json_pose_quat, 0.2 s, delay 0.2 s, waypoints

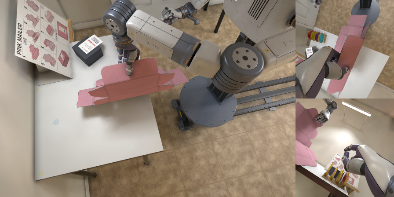R 265 -345 895, 92 10 -37, 37 4 93, 0, tips 32 78 94, 29 110 121, 6 40 64, -10 38 58, -22 37 55. L 603 -19 1147, 45 39 -80, 59 54 60, 0, tips 18 -45 123, 21 -59 126, 4 -52 124, -11 -47 117, -28 -59 109. Camera 717 344 1761, -18 -36 -92, -87 49 -2
{"right": {"position": [0.265, -0.345, 0.895], "rotation": [0.375, 0.554, 0.615, 0.417], "gripper": 0.000, "thumb": [0.032, 0.078, 0.094], "index": [0.029, 0.110, 0.121], "middle": [0.006, 0.040, 0.064], "ring": [-0.010, 0.038, 0.058], "little": [-0.022, 0.037, 0.055]}, "left": {"position": [0.603, -0.019, 1.147], "rotation": [0.130, 0.385, 0.868, 0.285], "gripper": 0.000, "thumb": [0.018, -0.045, 0.123], "index": [0.021, -0.059, 0.126], "middle": [0.004, -0.052, 0.124], "ring": [-0.011, -0.047, 0.117], "little": [-0.028, -0.059, 0.109]}}

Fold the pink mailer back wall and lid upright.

{"right": {"position": [0.266, -0.344, 0.895], "thumb": [0.033, 0.079, 0.095], "index": [0.029, 0.109, 0.121], "middle": [0.006, 0.040, 0.065], "little": [-0.022, 0.036, 0.055]}, "left": {"position": [0.618, 0.027, 1.101], "rotation": [0.138, 0.373, 0.867, 0.299], "gripper": 0.001, "thumb": [0.016, -0.066, 0.113], "index": [0.020, -0.048, 0.122], "middle": [0.005, -0.043, 0.119], "ring": [-0.011, -0.044, 0.115], "little": [-0.027, -0.060, 0.109]}}
